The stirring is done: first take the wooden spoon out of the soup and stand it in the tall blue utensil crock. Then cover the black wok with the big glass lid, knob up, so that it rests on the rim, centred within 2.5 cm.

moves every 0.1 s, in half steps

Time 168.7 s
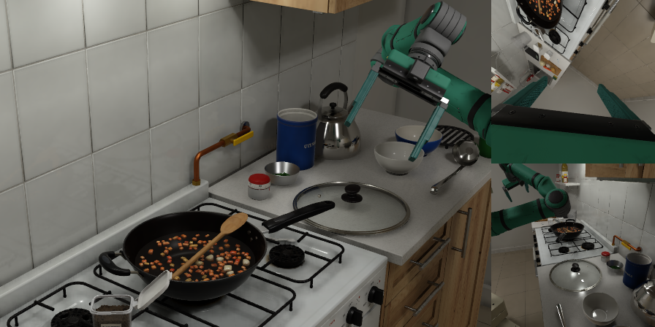C523 R567637601452567443588539473128e597634727

R500500500500500500460
R497502503500500500460
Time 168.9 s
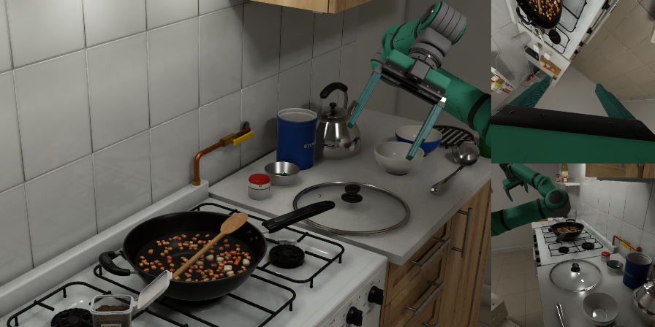C523 R567637601452567443588539473101e597634727

R490506508500502498460
R477514517499504496461
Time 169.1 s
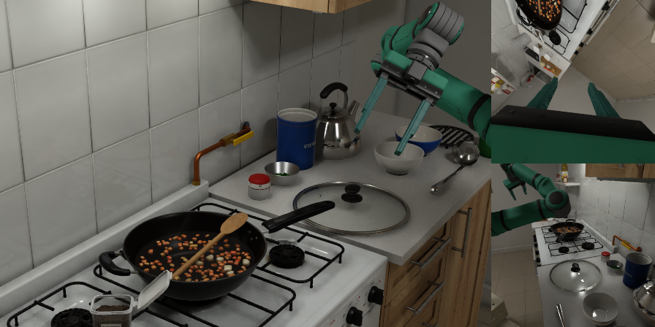C523 R565638602452567444588539472062e597635728

R463522527499506494500
R447532538496508493500
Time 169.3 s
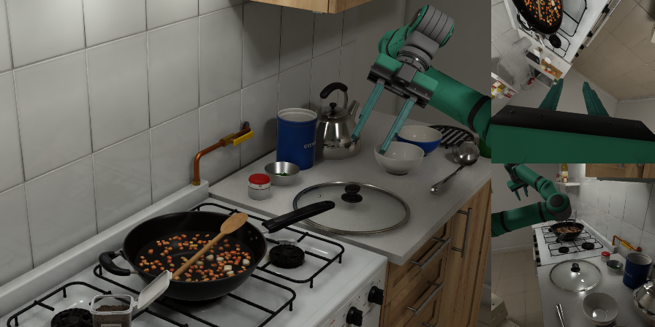C523 R560641605453568444588536469049e598638729

R435540547496510491500
R428544553497510488500e511560520
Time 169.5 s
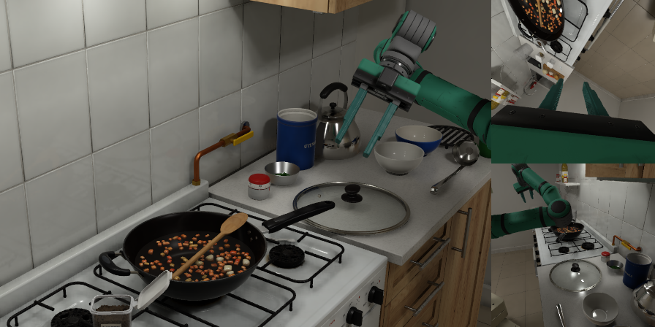C523 R553646611453569445588532466049e600644732

R426546553497510488500e507558515
R424548554498512490500e511554514
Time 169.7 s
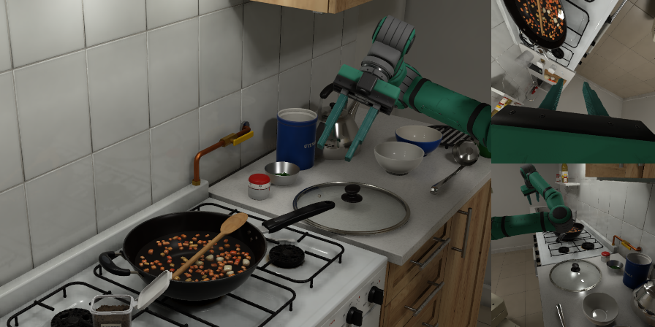C523 R545651617455571446588527462049e600651734

R426548553498512490500
R426548553497512488500
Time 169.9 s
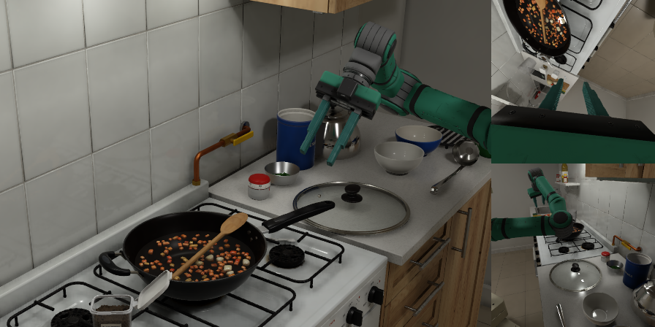C523 R537656623455572447588523458049e601656735

R424546554496512491500
R425548551496512491500
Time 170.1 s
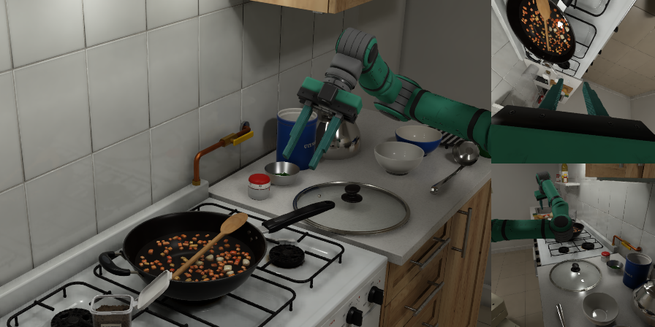C523 R528661629456573447587519454049e602661736

R425548551498512490500
R425548551498510490500
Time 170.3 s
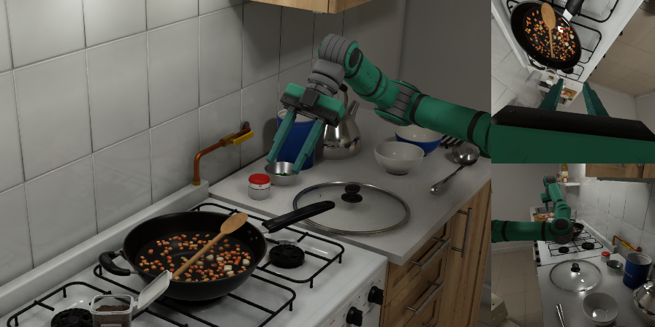C523 R520667634457574448586515450049e603664736

R425550551498510490500e494532493
R425550551498512490500e492532490
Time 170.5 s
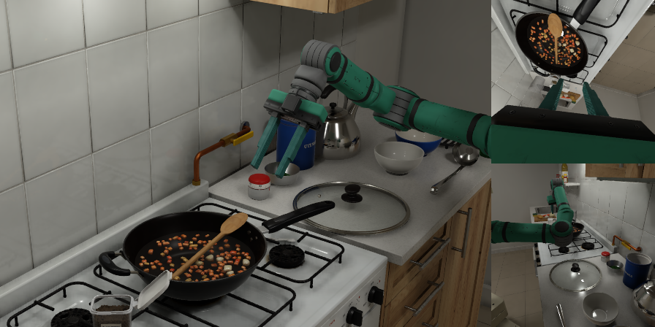C523 R512673640458575449584511447049e602668735

R425550549498512490500
R428556545498510492500
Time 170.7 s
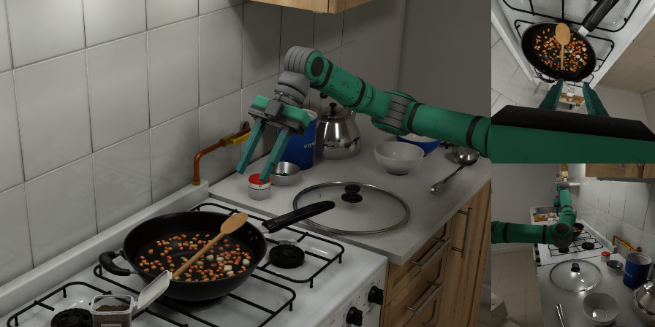C523 R504678645459576449582507444049e601670734

R432566536498510492500
R439576522498510492500
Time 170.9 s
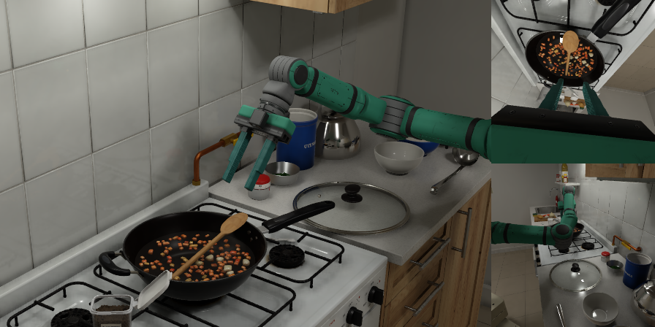C523 R497686649460577450581503441049e599673732

R448582507499508494500
R460578495499506496500
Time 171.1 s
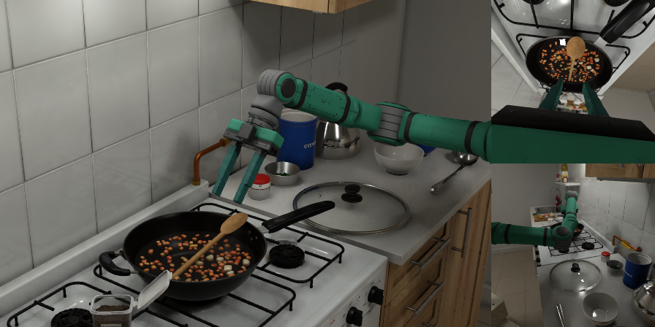C523 R492695649461578450579501439049e597677730

R471568488500504498500
R483550489500504500500
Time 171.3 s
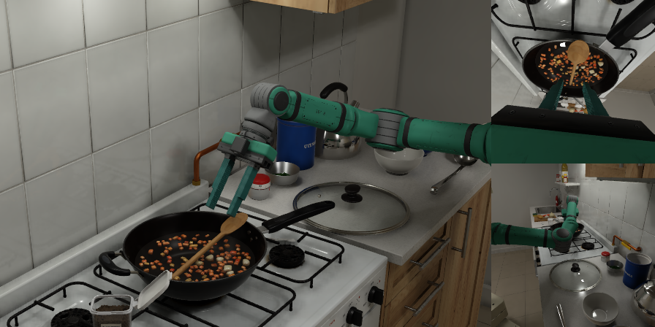C523 R489702648461578451579500438049e596680728

R492532492
R495514495500502500500
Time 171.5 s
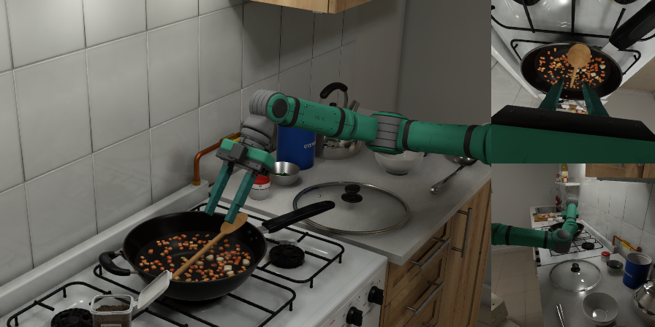C523 R488705648460578451578500437049e596682728

R499504496
R501502496e497508495
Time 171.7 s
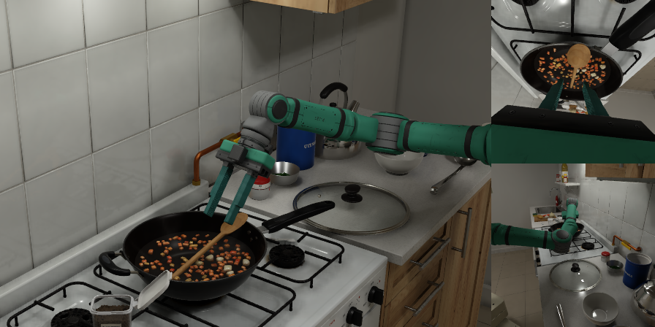C523 R488705648460578451578500437049e596682727

hold
R499500496
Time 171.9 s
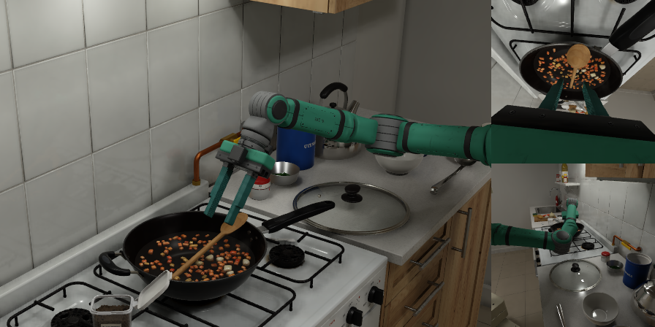C523 R488705647461578451578500438049e596683727

R499498496
R500498502
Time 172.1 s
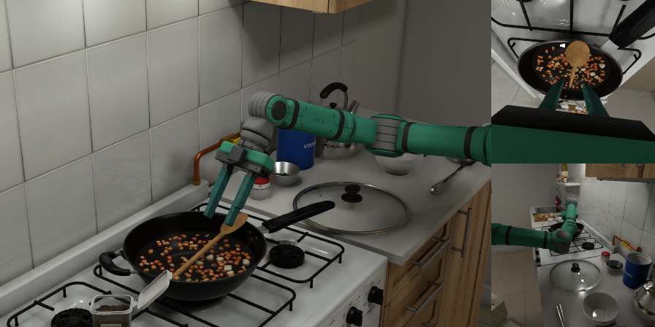C523 R488705646461578451578500438049e595683726

R501498506
R499500506
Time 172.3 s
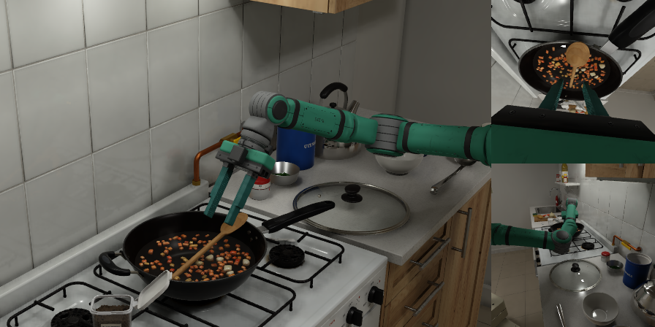C523 R488705647460578451578500437049e596683726

R498506502
R498512498
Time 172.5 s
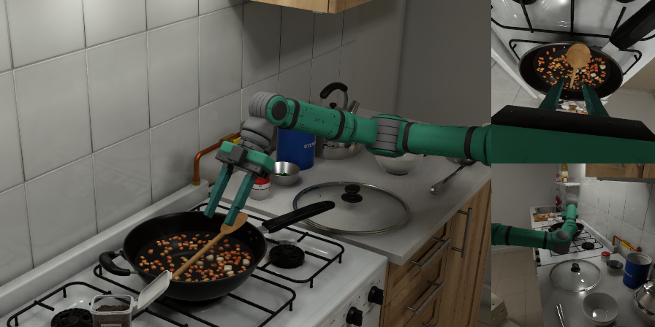C523 R488706647460578451578500437049e596683726

R494528491
R489544486
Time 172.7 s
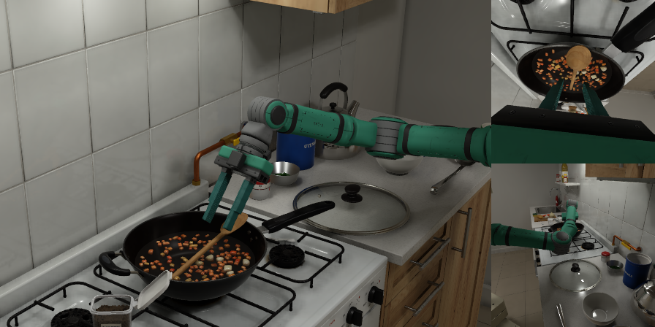C523 R487710646460578451578500437049e596685726

R488554484
R488554484
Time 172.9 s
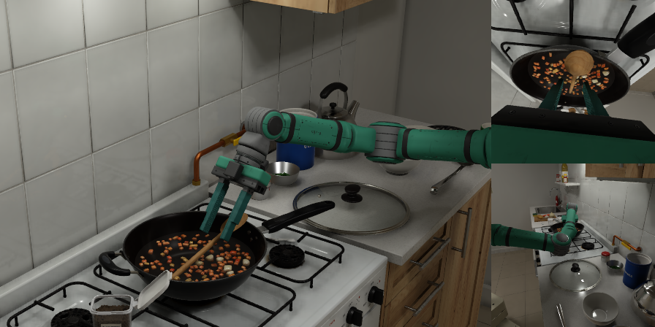C523 R486716644461578451578500437049e595688724

R491544488
R494528491
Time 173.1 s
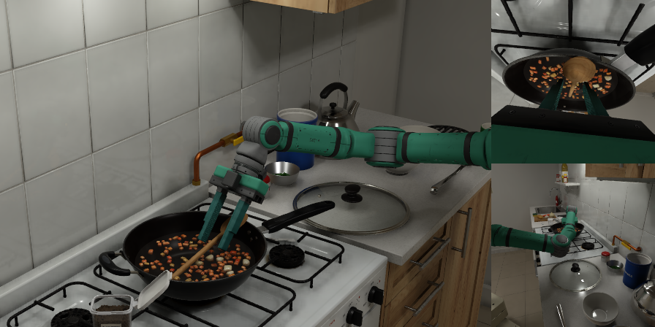C523 R485719643461578451578500437049e595690723

R497516495
hold
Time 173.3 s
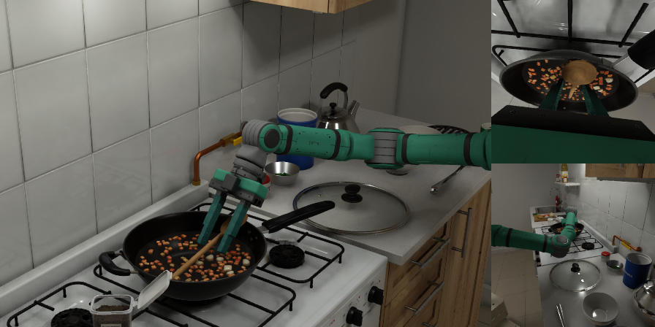C523 R484722643460578451578500437049e595691723

R500500500
hold
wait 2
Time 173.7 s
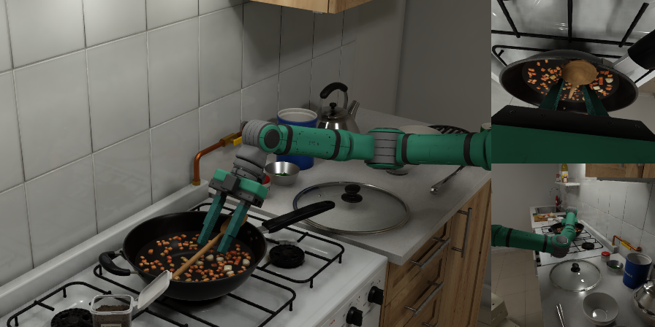C523 R484721643460578451578500437049e595691723

R500500500500500500460
R500500500500500500460
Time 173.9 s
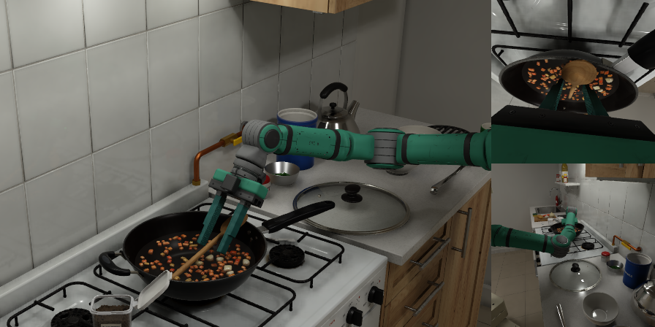C523 R484721642460578451578500437035e595691723

R500500500500500500465
hold
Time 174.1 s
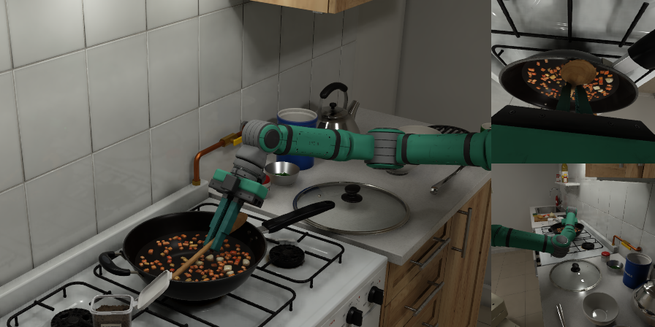C523 R484721642460578451578500437010e595691723

R500498500
R500488500
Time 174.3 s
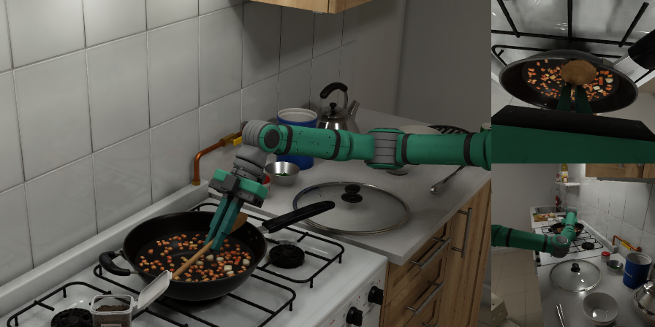C523 R484721642460578451578500437010e595691723

R500474500
R500454500
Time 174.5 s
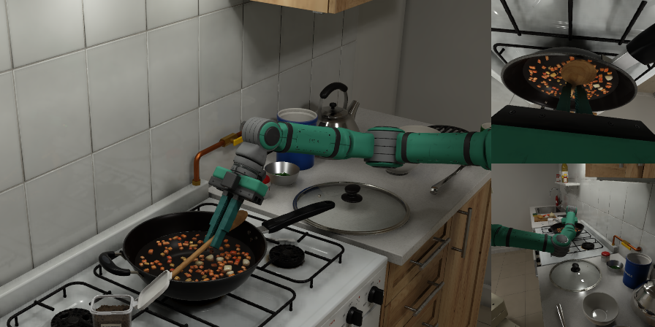C523 R484719642460578451578500437010e594690723

R500436502
R503416503e488458503
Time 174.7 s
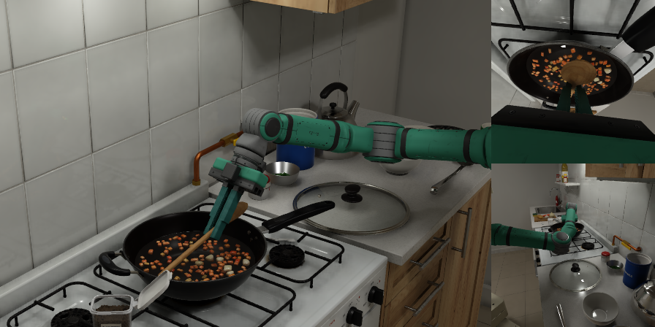C523 R484712643460578451578500437010e593686723

R508410510501498504500
R521414528507496513500
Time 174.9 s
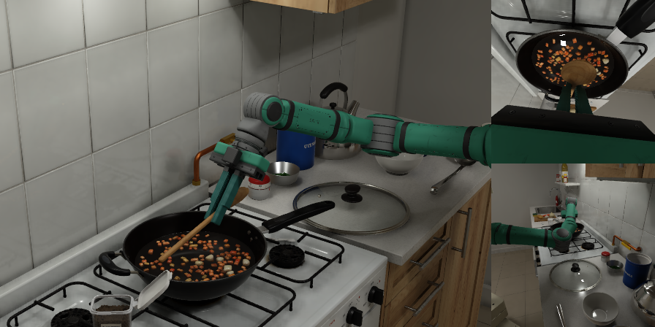C523 R485705643460578451578501438010e592681724

R532430550513496520500
R543458564516494525500
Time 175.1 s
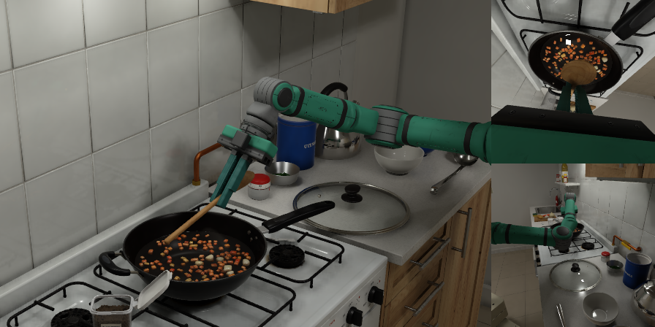C523 R489694649455577455579511439010e596677729

R549482571518492527500
R551490575521492528500
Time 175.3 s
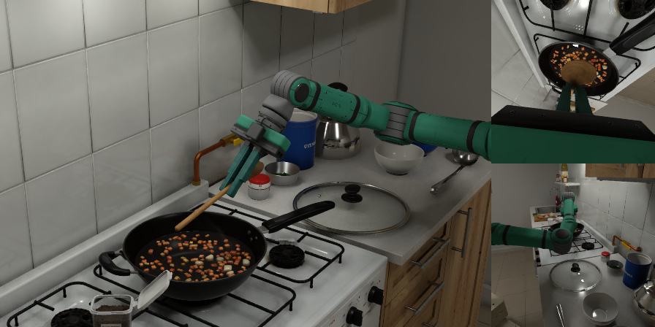C523 R494692656448575459578523442010e605678736

R551490575523492528500
R549488575523494528500e584522545
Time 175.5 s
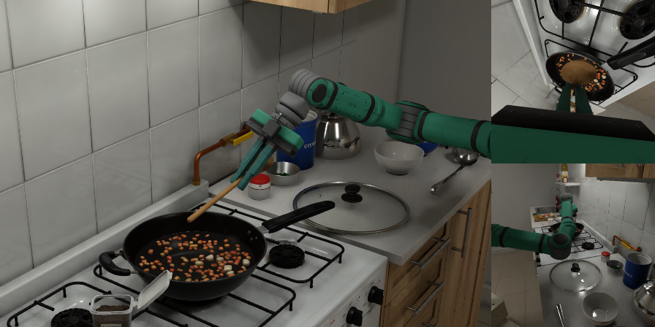C523 R500691664441572463577536447010e614680742

R549486573522494526500
R547482574526494525500
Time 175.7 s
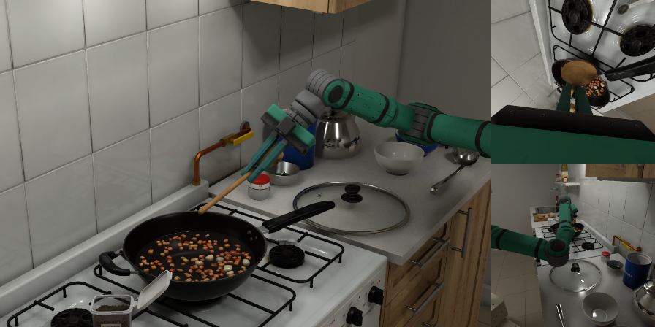C523 R505690672434568468573548453010e623682746

R547480572528494524500
R546480570528496523500
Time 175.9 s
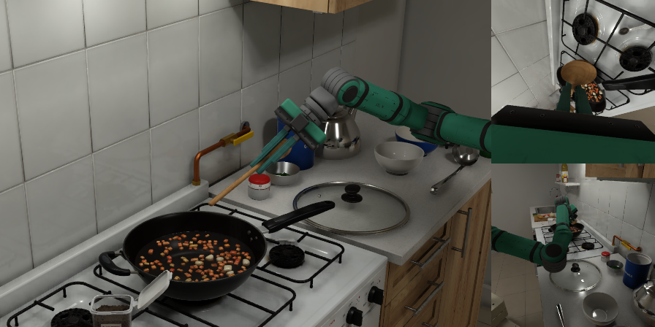C523 R510687680429565474569560460010e632683750

R544478570527498521500
R540474569531498520500
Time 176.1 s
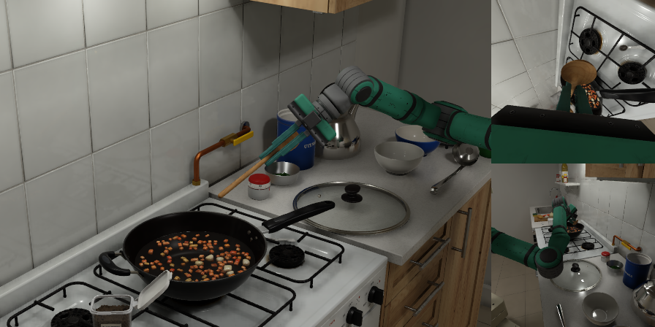C523 R515685688424561480564569467010e641683752

R538472567533498517500
R537470565532500515500
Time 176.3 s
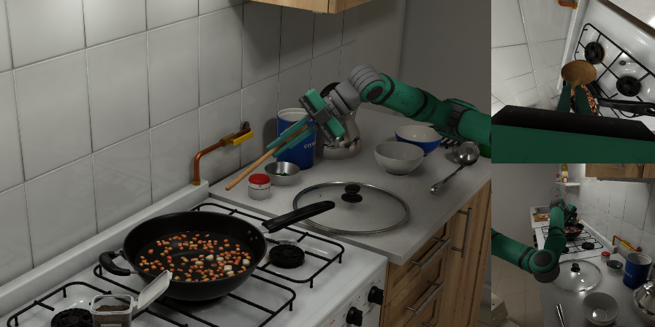C523 R520682695420558487559577477010e649682755

R537468565532500515500
R535470566534502513500e562488511
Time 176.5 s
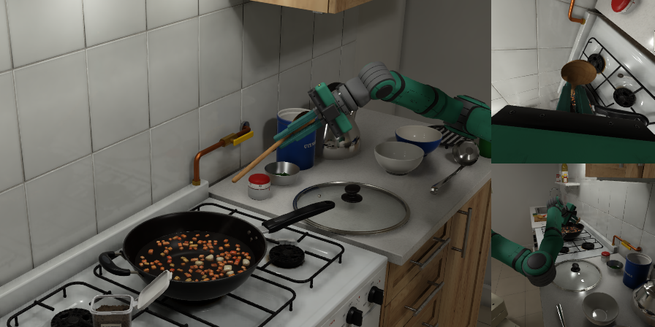C523 R524678702416555494555583487010e656680756

R535470566535502511500e557486508
R533470566537502508500e557478508
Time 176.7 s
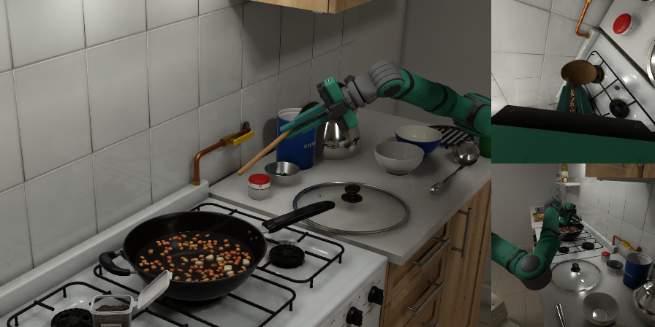C523 R528675709414551501551586498010e663678757

R533470566537504508500e557474506
R531472565536504506500
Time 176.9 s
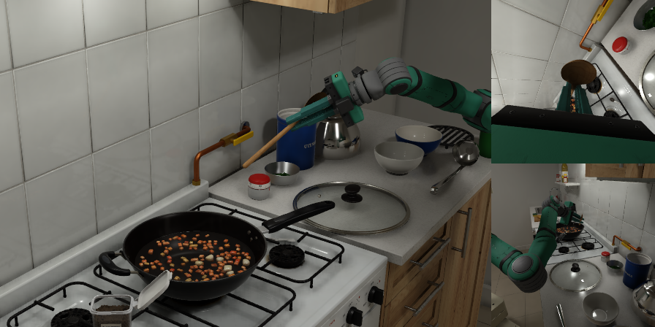C523 R531672717413548509549587509010e669676758

R529472565536506504500
R529472565535506502500
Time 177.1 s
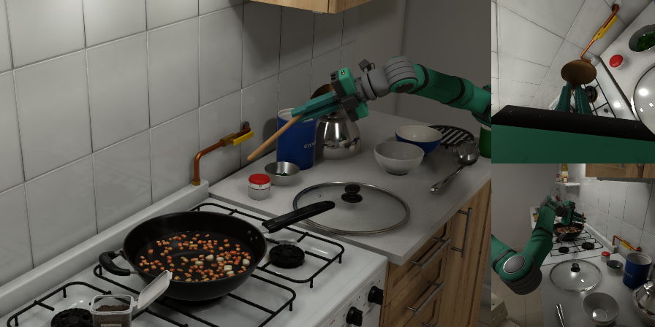C523 R535669724412545517548585520010e675672758

R528472563535506500500
R529474565536506498500
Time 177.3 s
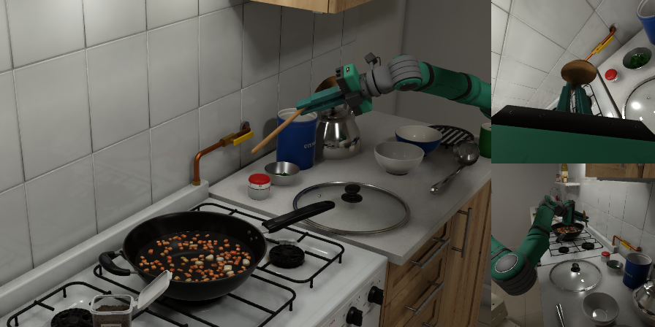C523 R538666731413542525548582531010e680669758

R527476566536508498500
R527480568536508496500
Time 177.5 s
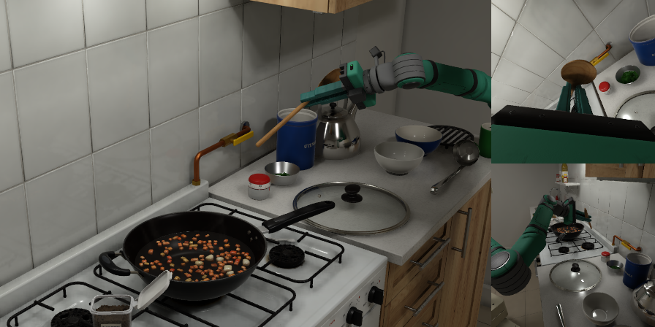C523 R541663738414539533550577541010e684665758

R527484568535508492500
R528484570534508488500
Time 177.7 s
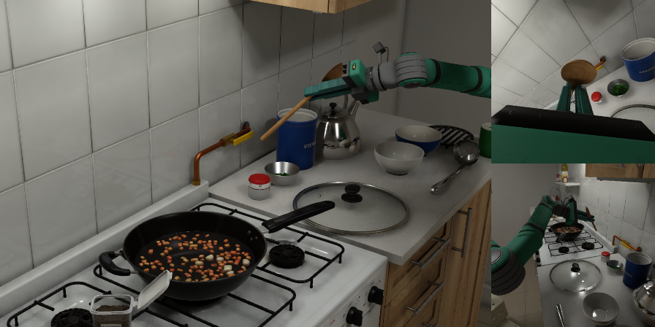C523 R544662745416536540553569549010e688661757

R528486570534508488500
R527490568532508487500
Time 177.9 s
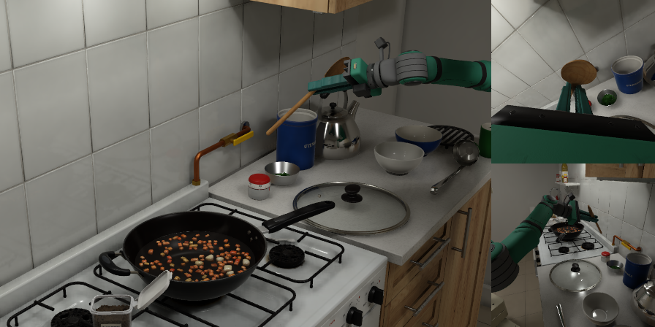C523 R547660753419535547558560556010e692657756

R527492568531510485500
R527494568533510484500
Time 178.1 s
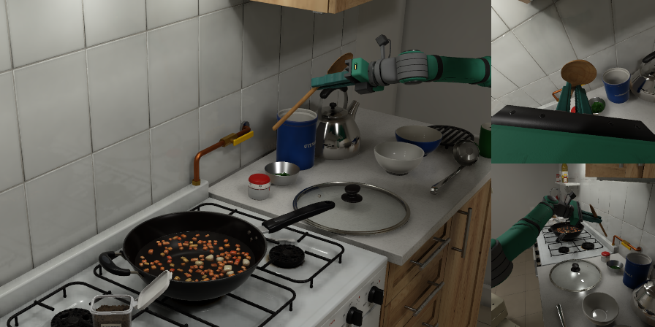C523 R550659760422533554563549560010e695652755

R527494568531510483500
R527494568531510483500
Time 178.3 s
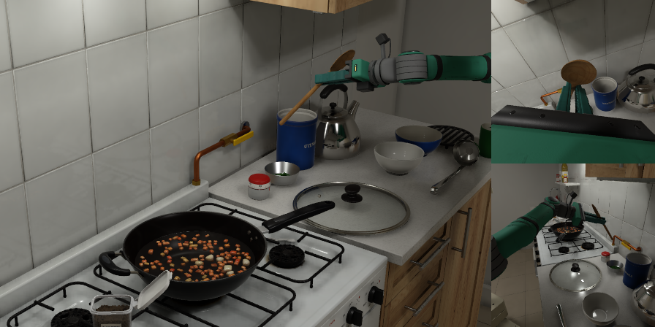C523 R553659767426531560568538563010e697648755

R527496568531510481500
R527498566529512481500
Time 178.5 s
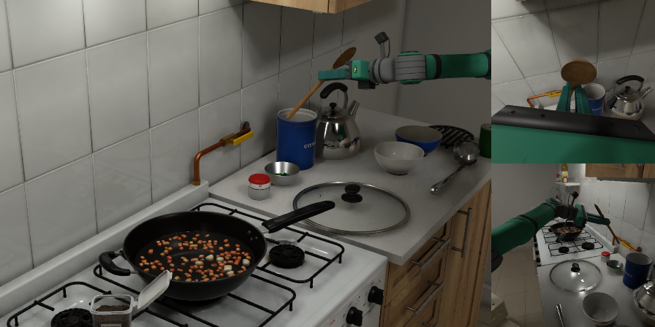C523 R556658775431529566572525564010e699645754

R524498562527512482500
R522496554525510484500
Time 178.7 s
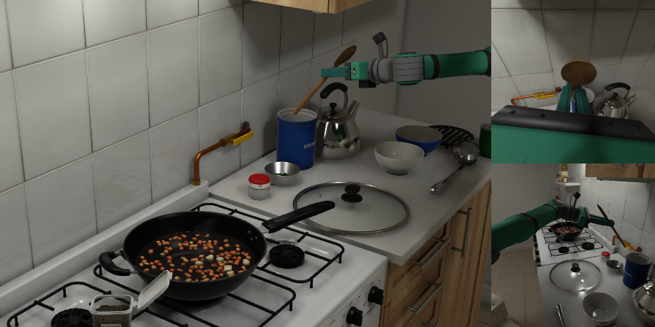C523 R559658782436526572576513563010e699641753

R518496545520506487500
R513498530512504491500
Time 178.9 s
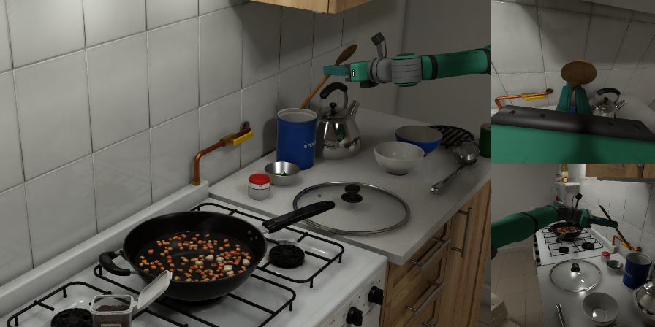C523 R561658787439524576578504562010e700639752

R508500517507504494500
R504500507
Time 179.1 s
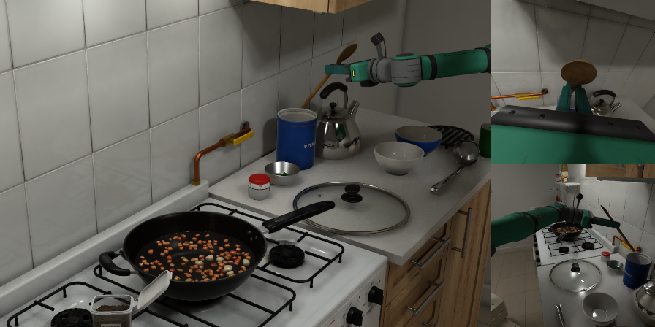C523 R562658789440523577579501561010e700638752

hold
hold
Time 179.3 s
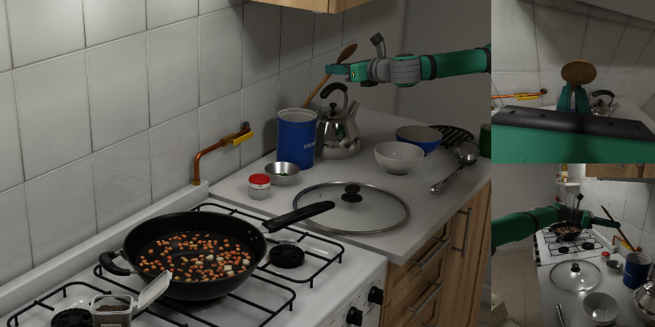C523 R562658789441523577579500561010e700638752

hold
hold
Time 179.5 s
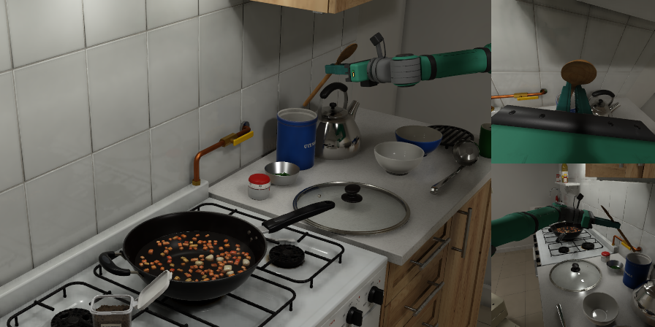C523 R562658789441523577579500561010e700638752

R495506505500500498500
R490514512497500497500
